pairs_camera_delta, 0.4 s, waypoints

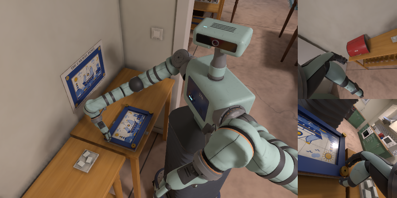R -253 222 1274, 0 72 70, 61 55 -56, 43, tips 9 15 104, 18 71 105, 3 70 106. L 65 221 516, 0 72 70, 95 -22 22, 81, tips 13 10 103, 18 -89 104, 3 -90 105. Base. Camera 1092, 0 -72 -70

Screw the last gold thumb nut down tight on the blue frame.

R: position x=+2 y=-2 z=+0 rotation rx=-0.5 ry=+0.5 rz=-0.4 grip=+8 thumb thumb_x=+3 thumb_y=-7 thumb_z=+1 index index_x=+0 index_y=+0 index_z=+0 middle middle_x=+0 middle_y=+1 middle_z=+0 | L: position x=+3 y=-2 z=+0 rotation rx=+0.0 ry=-0.1 rz=+0.1 | base forward=+0 left=+0 turn_left=+0.0
